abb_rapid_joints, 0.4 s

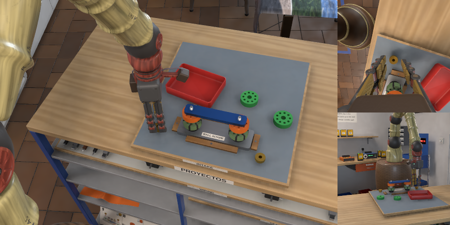R joints -8 11 39 99 0 31 -108, 524 71 68, 0 0 -100, 90 44 0, 40. Torso joints 259. Camera 9 -295 868, 53 34 -78, 44 -90 -9
MoveAbsJ [-8.1,11.4,38.8,98.7,0.0,30.6,-107.9], vmax, fine, tool0;
g_MoveTo 40.4;
Set_torso [259.1];

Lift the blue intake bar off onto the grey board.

MoveAbsJ [-1.8,7.2,34.4,98.7,0.0,39.1,-105.8], vmax, fine, tool0;
g_MoveTo 47.4;
